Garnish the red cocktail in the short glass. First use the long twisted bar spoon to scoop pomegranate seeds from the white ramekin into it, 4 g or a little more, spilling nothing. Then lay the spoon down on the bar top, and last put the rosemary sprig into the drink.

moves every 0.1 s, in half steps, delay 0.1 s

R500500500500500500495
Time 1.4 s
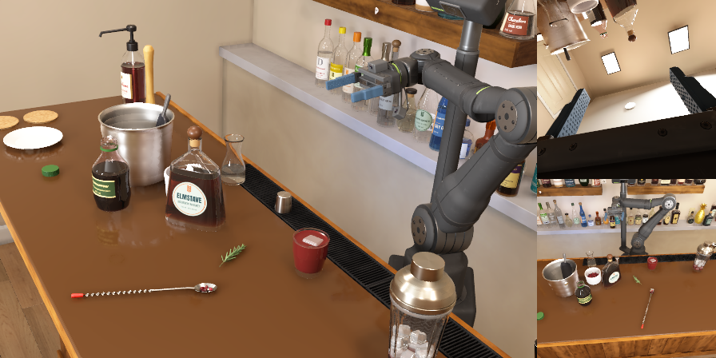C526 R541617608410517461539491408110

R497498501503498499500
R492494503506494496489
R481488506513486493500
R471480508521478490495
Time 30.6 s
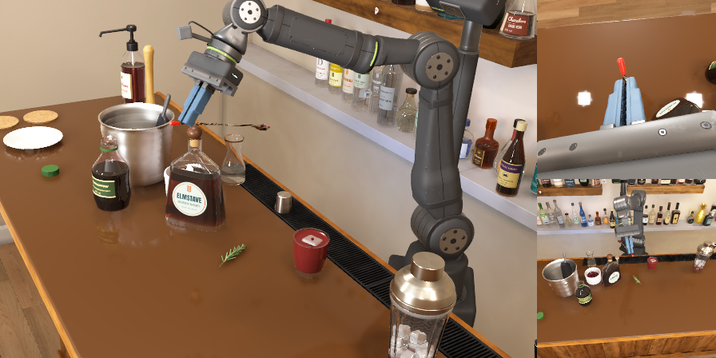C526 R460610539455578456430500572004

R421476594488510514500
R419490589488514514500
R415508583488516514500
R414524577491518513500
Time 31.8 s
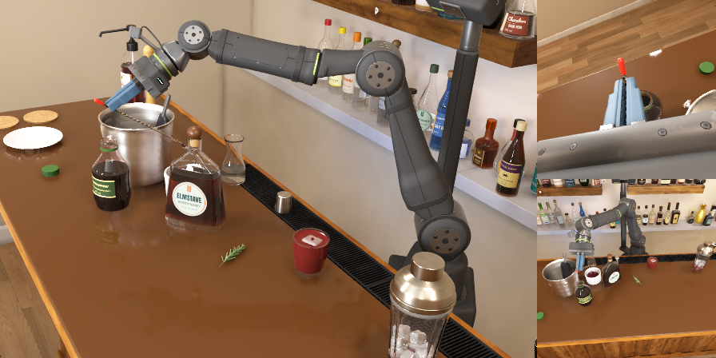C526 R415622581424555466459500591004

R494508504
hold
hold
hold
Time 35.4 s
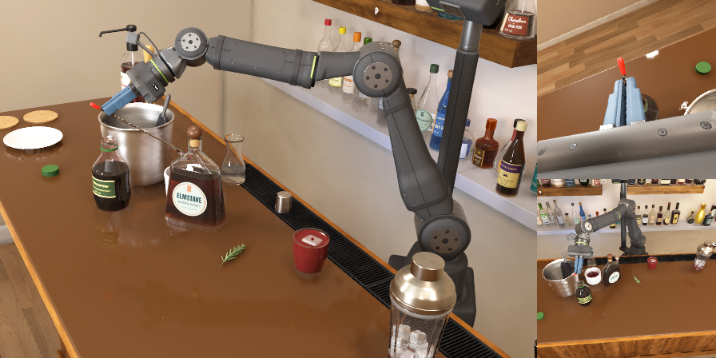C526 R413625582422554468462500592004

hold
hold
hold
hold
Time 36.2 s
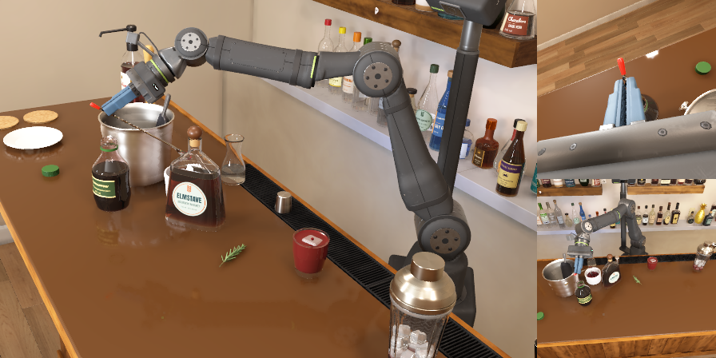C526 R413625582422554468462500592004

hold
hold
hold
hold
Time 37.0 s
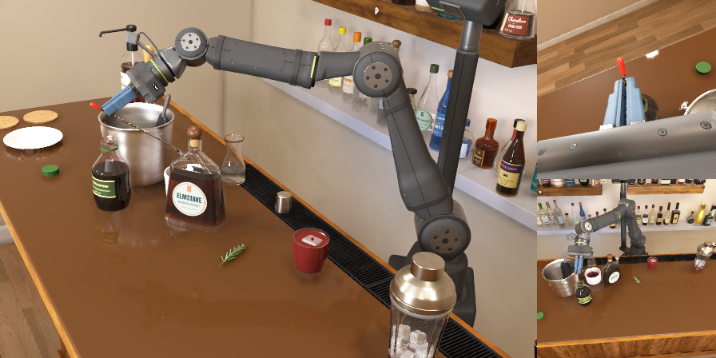C526 R413625582422554468462500592004

hold
hold
hold
hold
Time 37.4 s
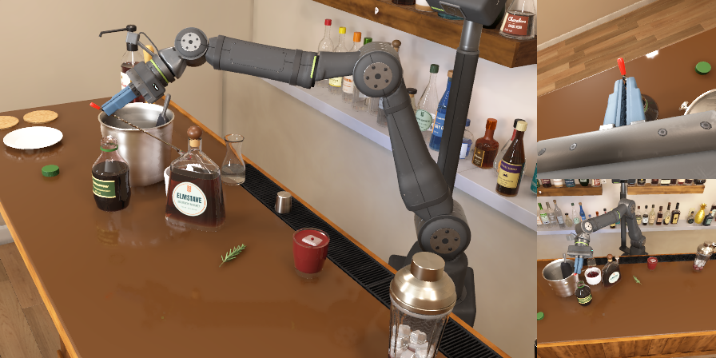C526 R413625582422554468462500592004

hold
hold
hold
hold
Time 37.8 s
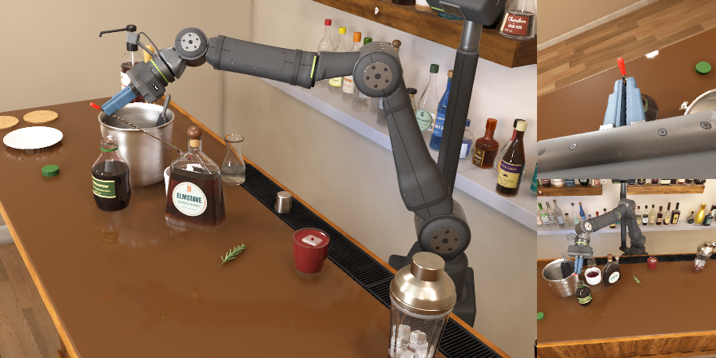C526 R413625582422554468462500592004

hold
hold
hold
hold
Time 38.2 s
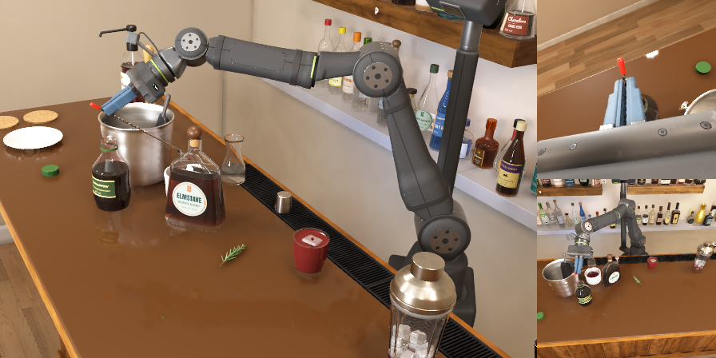C526 R413625582422554468462500592004

hold
hold
hold
hold
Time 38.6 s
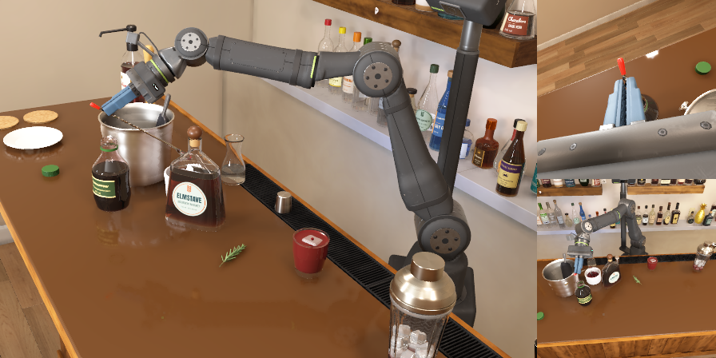C526 R413625582422554468462500592004

hold
hold
hold
R509502491498494504500
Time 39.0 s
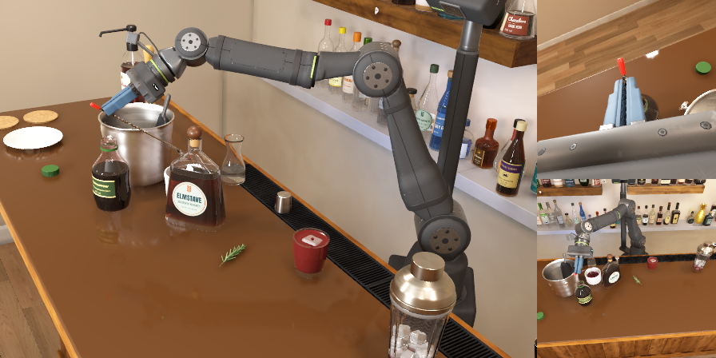C526 R413625582422554468462500592004

R520504483495488509500
R535506475492478516500
R549510469487468520500
R557508477482470527500
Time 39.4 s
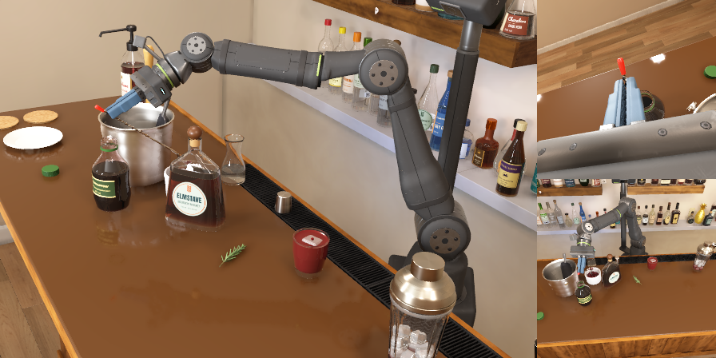C526 R417626579422548459454500589004

R555506494480478530500
R547510508481486528500
R531516514485494521500
R513526509
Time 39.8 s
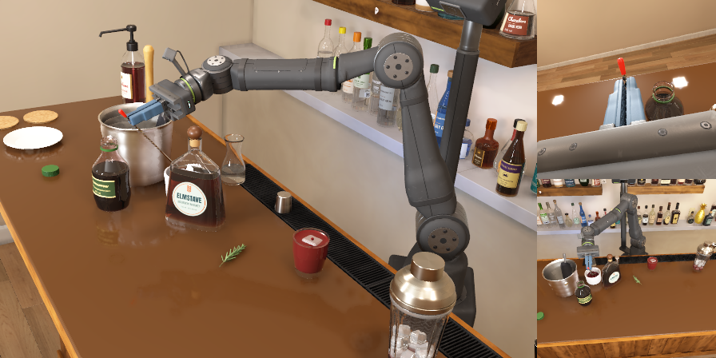C526 R428627577423526442440500580004

R503534499501500498500
R492544489510500485500
R489546483518500478500
R488546485520500474500
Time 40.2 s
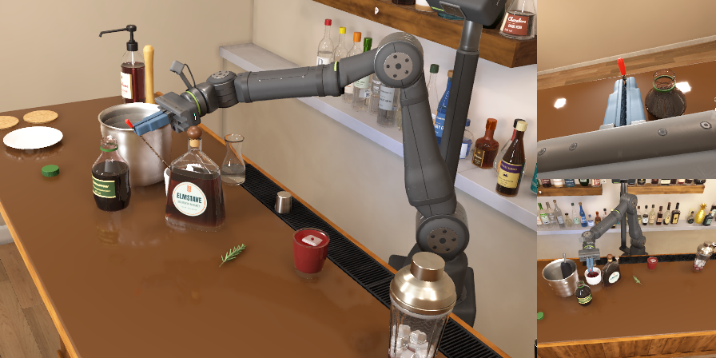C526 R430634577423525441439500579004

R490542488519502476500
R490534488516502477500
R490524488515500479500
R486516488514500480500
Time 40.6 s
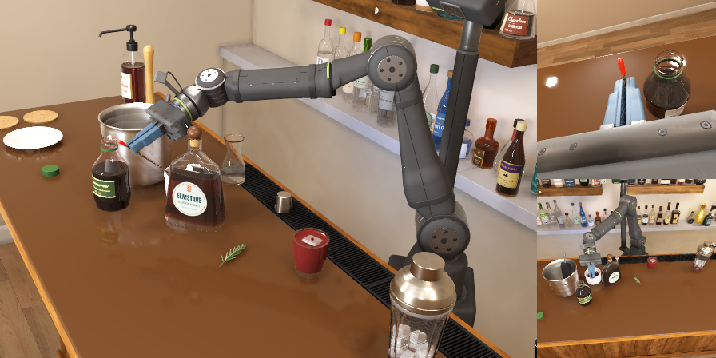C526 R427644574430547446439500579004

R481512488514502480500
R484504487515502483500
R486500488514500487500
R486492493514504494500
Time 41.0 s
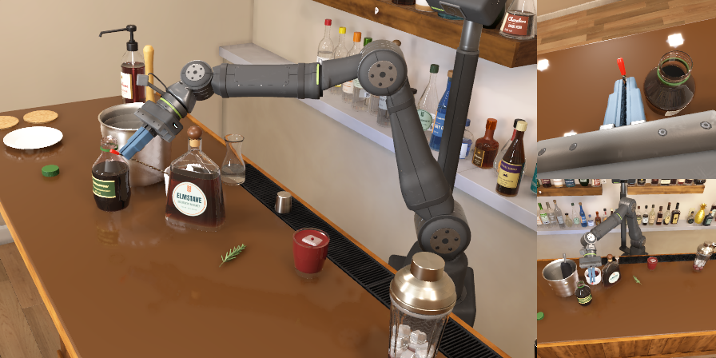C526 R424646572436560452440500580004

R483488494515508501500
R485482495513506502500
R483482498505502498500
R484486496490492488500
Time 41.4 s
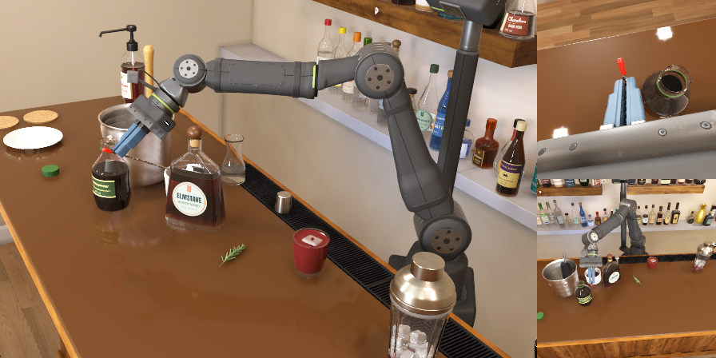C526 R421643570436566460443493582004

R487488495481486479500
R487492495487488478500
R486492493499494479500
R485492490515500483500
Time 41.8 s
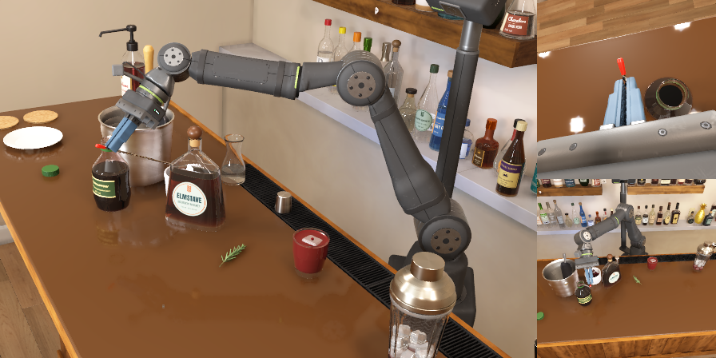C526 R417641569447569451437507578004

R485494490527504487500
R488494492530504486500
R491500495527504482500
R496500498517502484500
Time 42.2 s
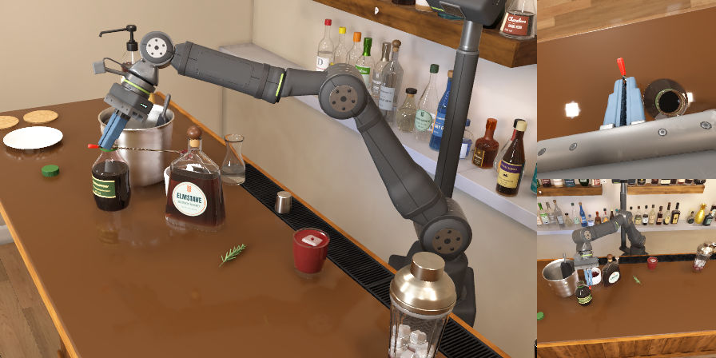C526 R414639568457584466439501579004

R500500500510500489500
R500500500
hold
hold
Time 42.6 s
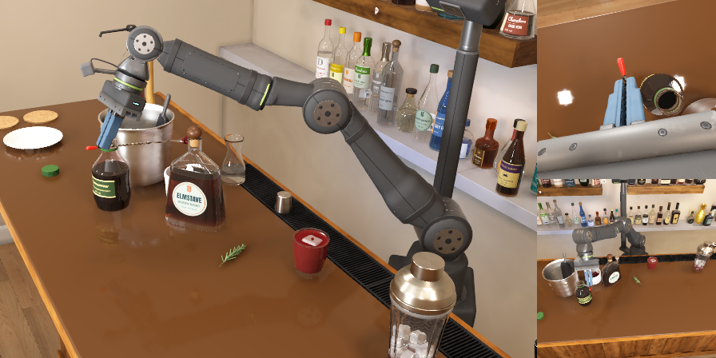C526 R414639567463588472439500580004

hold
hold
R500500500501500498500
hold
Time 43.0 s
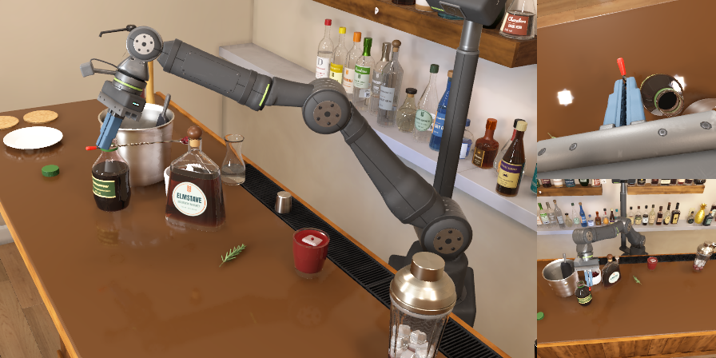C526 R414639567463588472439500579004

hold
hold
hold
hold
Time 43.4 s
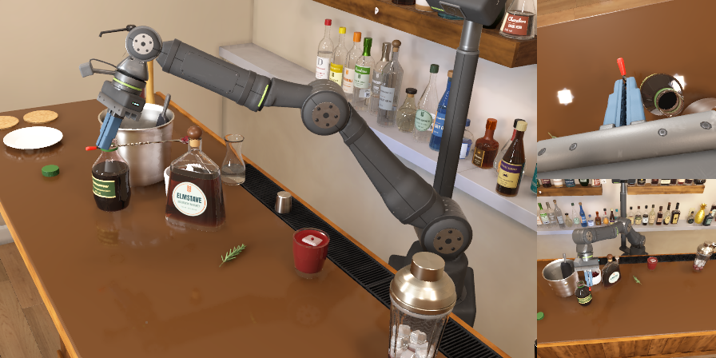C526 R414639567463589472439500579004

hold
R501496503500502500500
R503492504500504500500
R505484507500506500500
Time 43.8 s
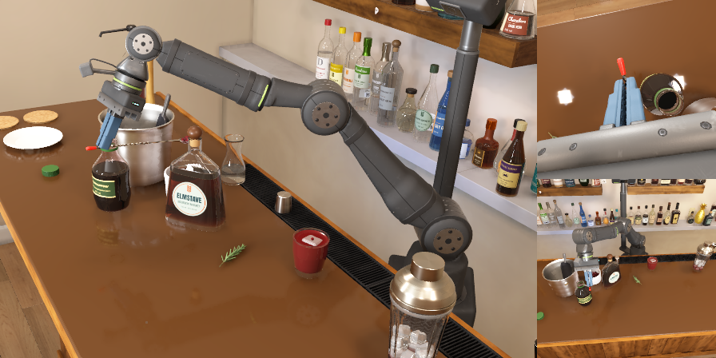C526 R414639567463589472440500580004

R509478509501510498500
R513470514501514498500
R518464514501516498500
R524456514501518498500
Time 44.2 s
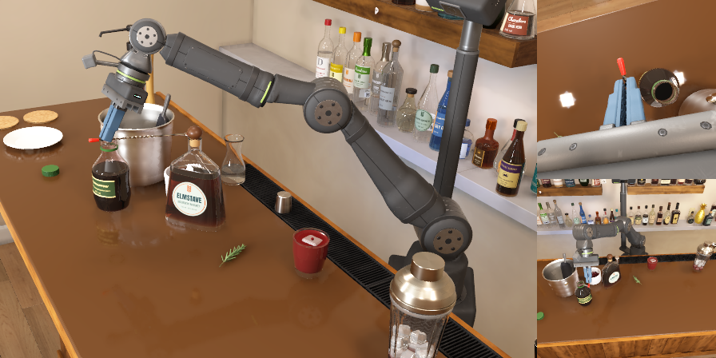C526 R416635569462589475445500584004

R529450513502520496500
R537448507502520496500
R540450500502518496500
R546454490502516496500
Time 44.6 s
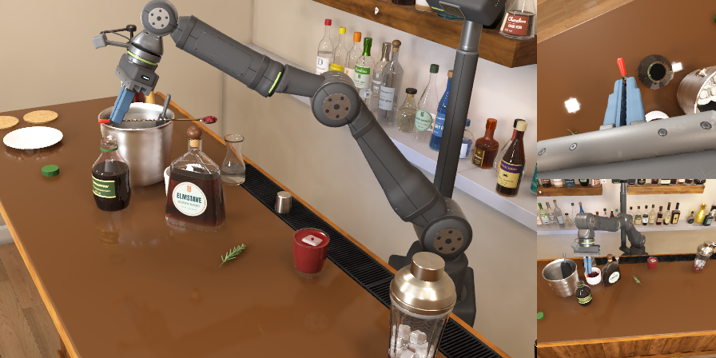C526 R423623572460590482459500591004

R549464478503514495500
R555470463503508495500
R554480451503502495500
R557492437503498495500
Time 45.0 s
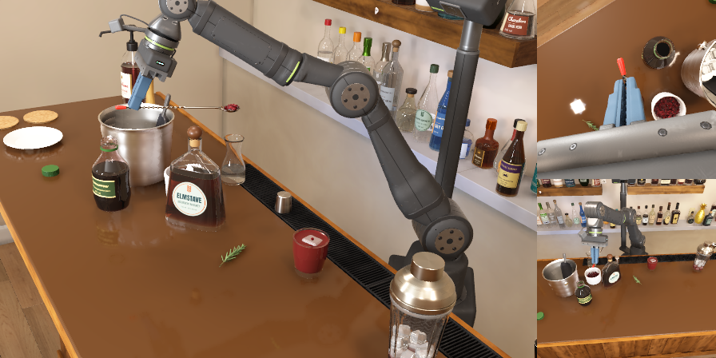C526 R432616567461591486467500594004

R559502424503494495500
R558514417503490495500
R560522409501486494500
R558530404500484496500
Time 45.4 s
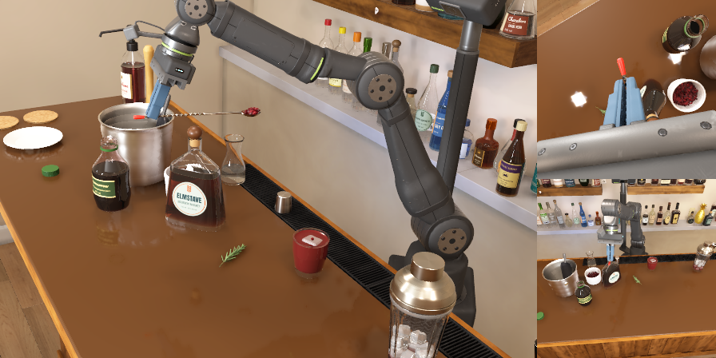C526 R444616552465593487463499593004

R557538401500482496500
R556544403502482496500
R556550403503482495500
R558552404503480495500
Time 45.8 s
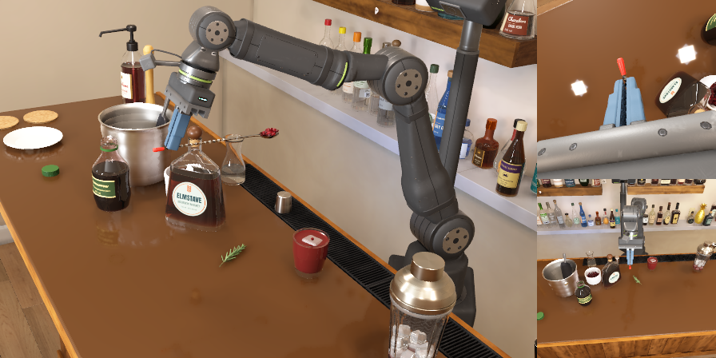C526 R457624531469594484452500588004

R559556407502480496500
R559558411502480496500
R556558416502482496500
R554560420502482496500
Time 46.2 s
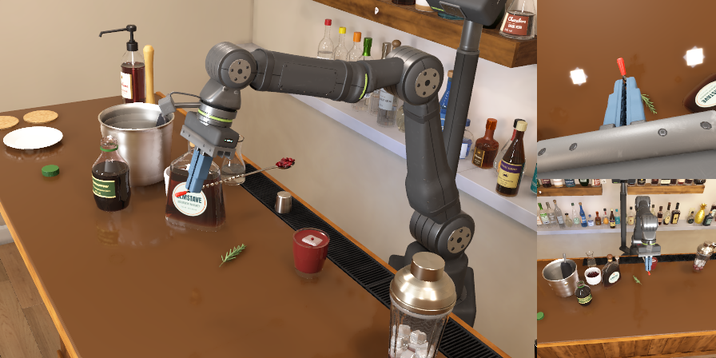C526 R469636511474595482440499580004

R552556428501484498500
R550554433500486496500
R546550440502488496500
R537544449501490498500
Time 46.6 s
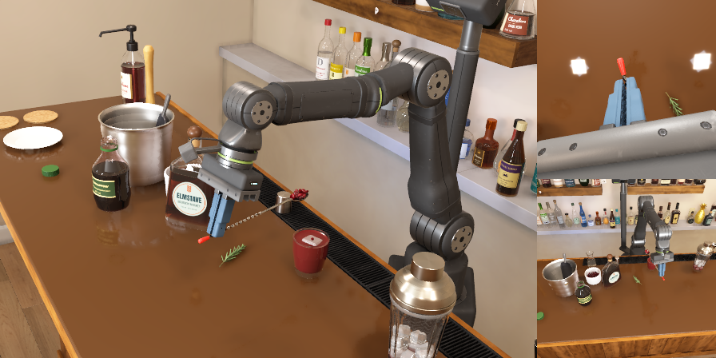C526 R480649495478596480431500572004

R533536458501490498500
R523528472
R518522478501496498500
R512514486500496500500
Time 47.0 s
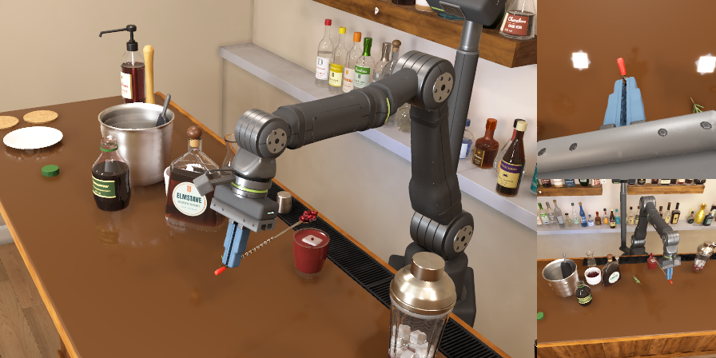C526 R487657486481596480427500568004

R508508493
R504502497
R501500498
hold
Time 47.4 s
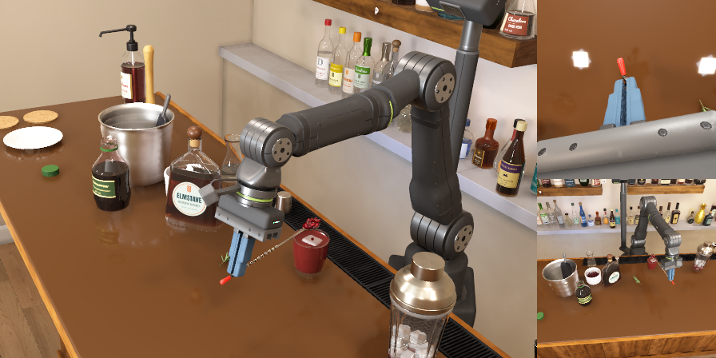C526 R489659484481596479425500567004

hold
hold
hold
R497494501503502508500
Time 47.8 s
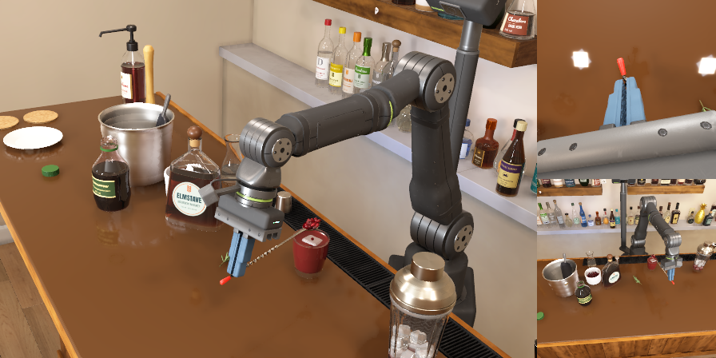C526 R489659484481596479425500567004

R493486505506504519500
R491476509510506534500
R486468513512510547500
R487460516517514556500
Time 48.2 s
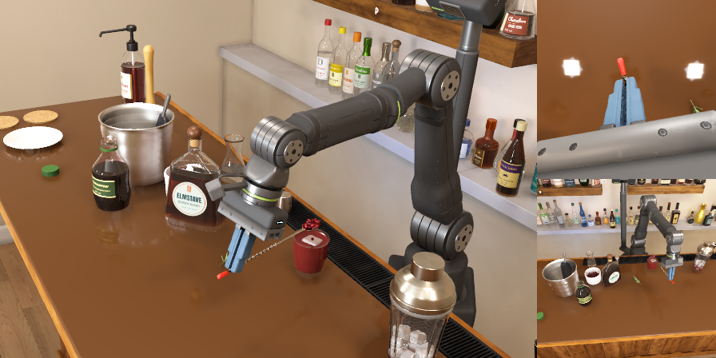C526 R487656485468593484428487568004

R486462520521518556500
R486464524525522553500
R484464528527526552500
R486466527529528549500
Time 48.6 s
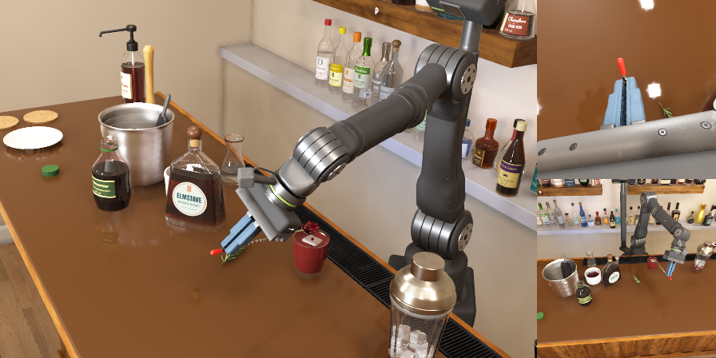C526 R484647490431572505452449571004

R489470526530528547500
R490474524531528540500
R491482522532526534500
R493488519532526530500
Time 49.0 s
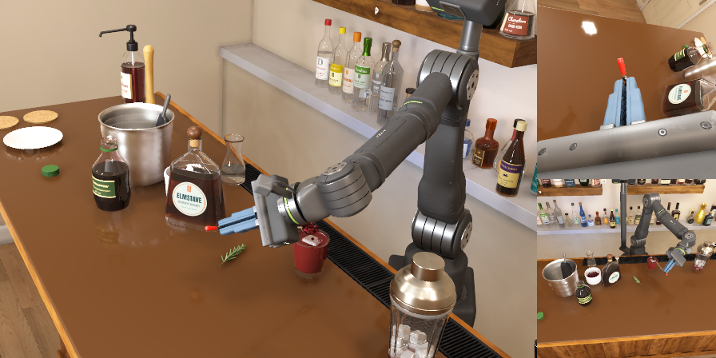C526 R482642495417547530482426565004

R494490517533526528500
R495490515533526528500
R495490515533524528500
R497490514534524526500
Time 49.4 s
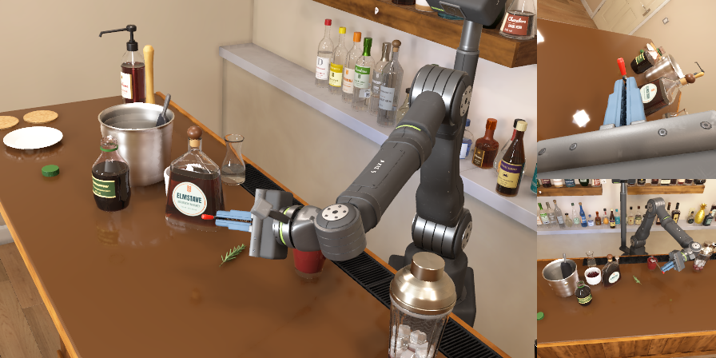C526 R480639499419515556513411543004

R498492513535524524500
R499494506539522524500
R501498503541520525500
R502500501539518524500
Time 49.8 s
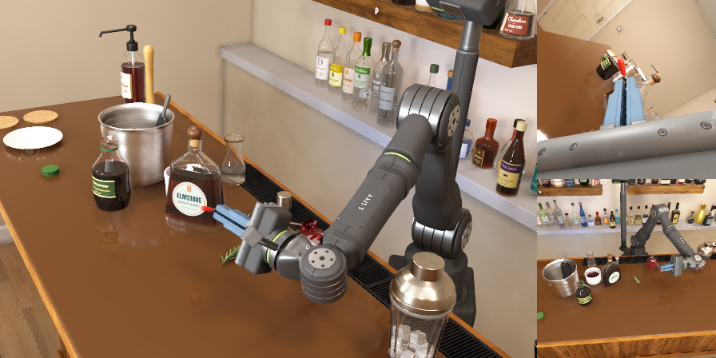C526 R480638501427489568532407519004

R500500500537518521500
R500500500529514515500
R500500500516508508500
R502500501502500501500
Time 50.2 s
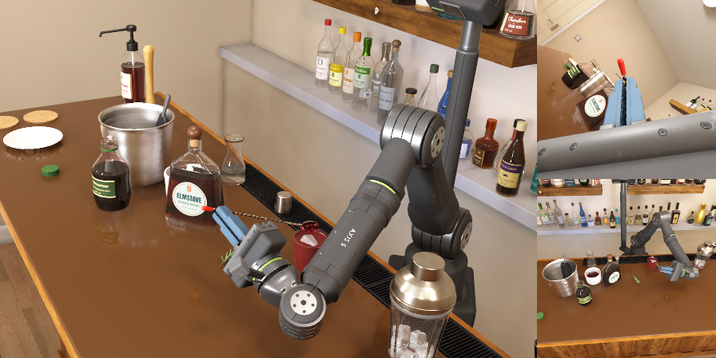C526 R480637501439461569546412490004

R500500500489494495500
R499500502471486483500
R497500501455480473500
R500502496446472466500
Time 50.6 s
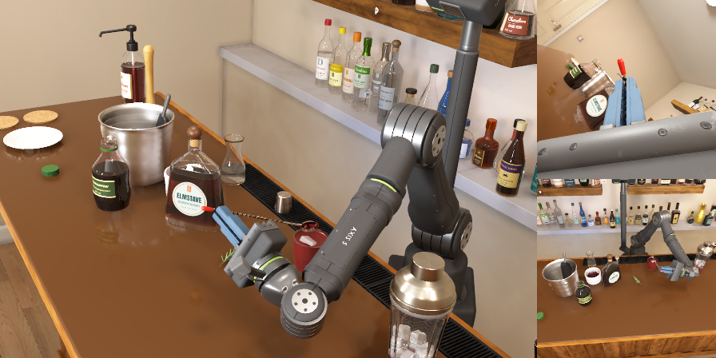C526 R480638501436468570543410498004

R499510488441468461500
R504514484443464458500
R507516477445460454500
R510520471448460453500
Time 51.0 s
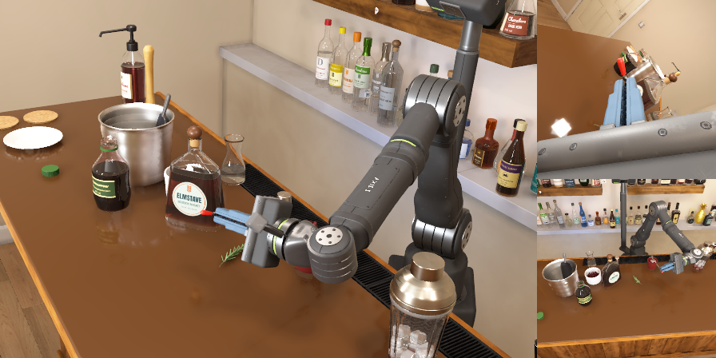C526 R480639499419514557514410542004

R511524470451462450500
R514532469457462447500
R516536468459462443500
R518540464464466439500
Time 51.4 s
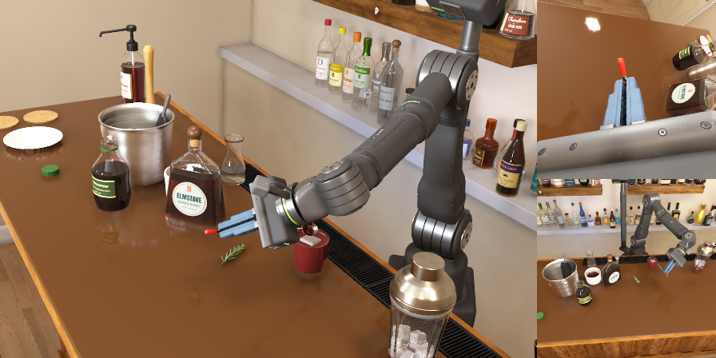C526 R483645493421558521469434569004

R520540465467468436500
R524540467471470434500
R525538472475474438500
R522528480484480452500
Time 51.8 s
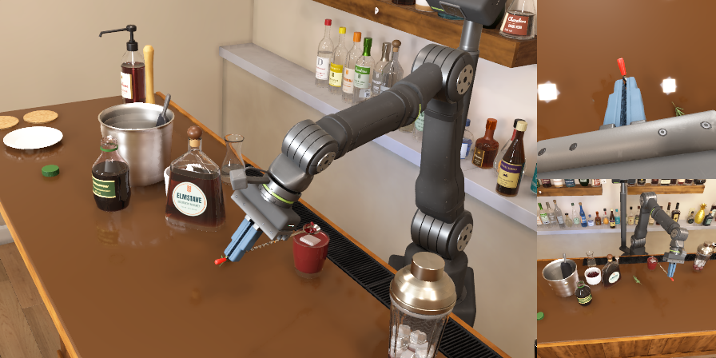C526 R487653485454588487432475569004

R516520486490486466500
hold
R502506501498498495500
R502500501
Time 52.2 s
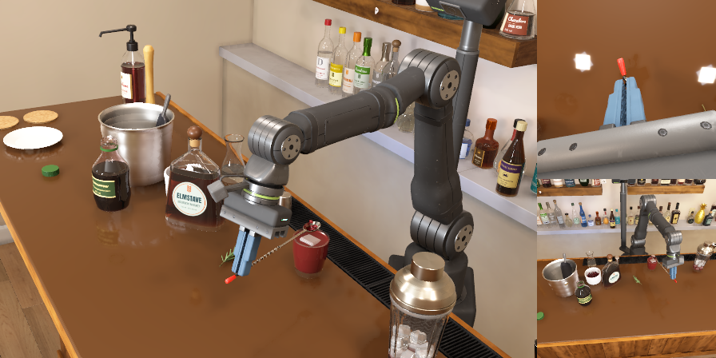C526 R491657481479595475422500563004

hold
R500500500
hold
hold
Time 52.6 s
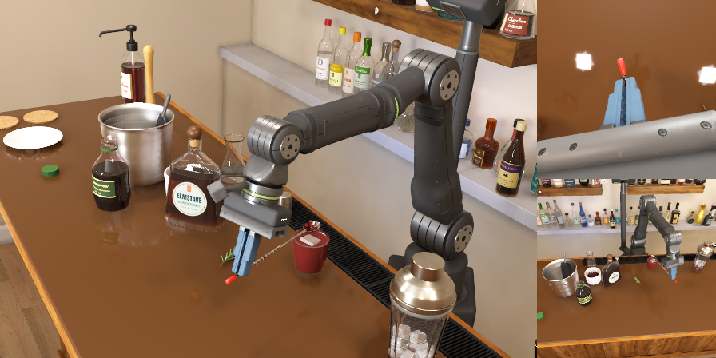C526 R491657481480594474422500562004

hold
hold
hold
hold
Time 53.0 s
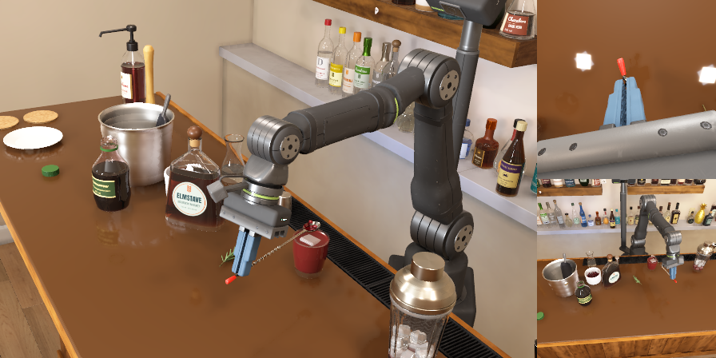C526 R491657482480595474422500562004

hold
hold
hold
hold
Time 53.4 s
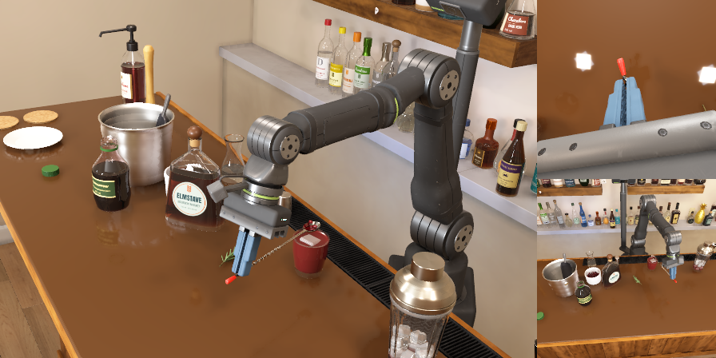C526 R491657482480595474422500562004

R493498501500502500500
R481498502501506498500
R465496502501510498500
R449494503500516500500
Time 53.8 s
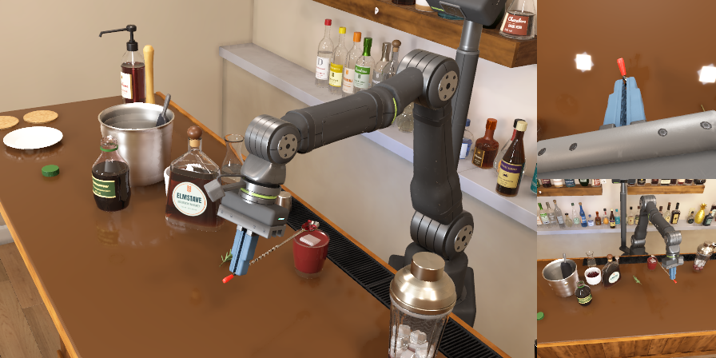C526 R489657482480595475423500564004

R427494507500524500500
R409494512502528501500
R393498515502534501500
R390502518499538502500
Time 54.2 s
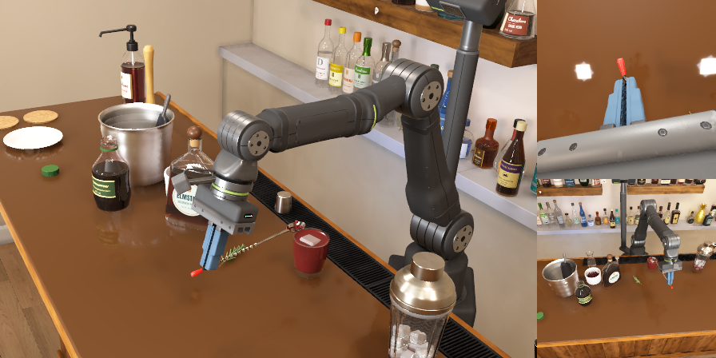C526 R472655484476595480436500577004

R385512522499540502500
R385518527499542502500
R389530529499542502500
R400538530501538503500
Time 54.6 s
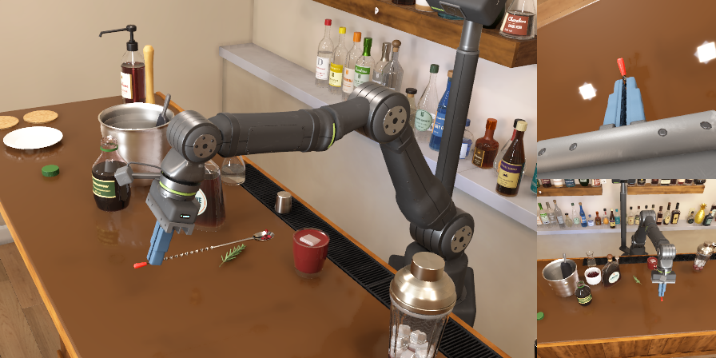C526 R450657488471595487459500591004

R419550526502532501500
R443556520500526500500
R464560513499516502500
R480560508500508500500
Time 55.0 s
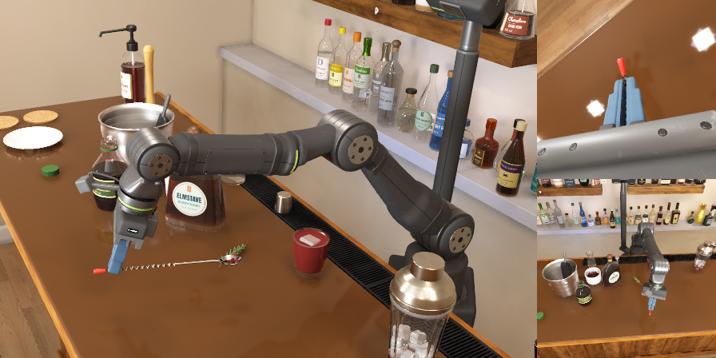C526 R432669494468595495484500599004

R495552502
R500546500
R503534499
R500522500500500500500
